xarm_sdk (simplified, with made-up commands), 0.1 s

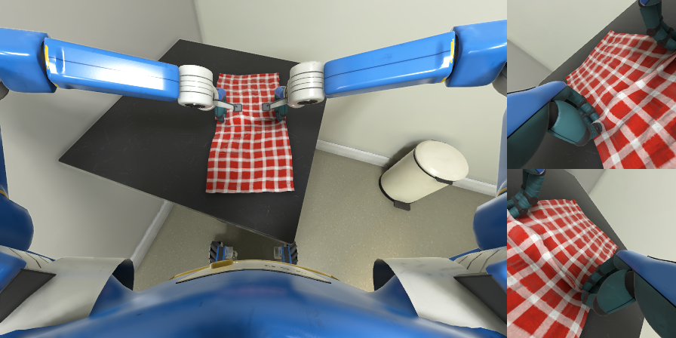R 574 -85 753, 0 0 -100, 99 11 0, 1, tips 16 41 121, 21 55 123, 4 59 123. L 567 102 753, 1 0 -100, -100 3 -1, 2, tips 16 -41 122, 21 -57 124, 4 -59 123. Base. Head 0 60. Camera 118 0 1210, 50 0 -87, 0 -100 0
right.set_servo_cartesian([574.4, -85.0, 753.1, 179.8, -0.1, 96.5])
right.set_gripper_position(13)
right.move_thumb(16.1, 40.9, 121.4)
right.move_index(21.2, 55.5, 123.4)
right.move_middle(4.4, 59.2, 123.2)
left.set_servo_cartesian([567.4, 101.8, 753.2, -179.5, -0.2, -91.5])
left.set_gripper_position(14)
left.move_thumb(16.2, -41.3, 121.8)
left.move_index(20.7, -56.7, 123.5)
left.move_middle(4.4, -59.0, 123.5)
base.move(0.0, 0.0, 0.0)
head.move(0.0, 60.2)

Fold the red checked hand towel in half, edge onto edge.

right.set_servo_cartesian([572.2, -86.0, 758.7, 180.2, 0.0, 96.5])
right.set_gripper_position(3)
right.move_thumb(16.1, 44.1, 120.3)
right.move_index(20.2, 52.6, 122.4)
right.move_middle(4.4, 57.7, 123.2)
left.set_servo_cartesian([565.2, 102.8, 757.7, -179.9, -0.1, -91.5])
left.set_gripper_position(0)
left.move_thumb(16.2, -46.3, 119.9)
left.move_index(20.7, -52.9, 122.6)
left.move_middle(4.4, -57.9, 123.5)
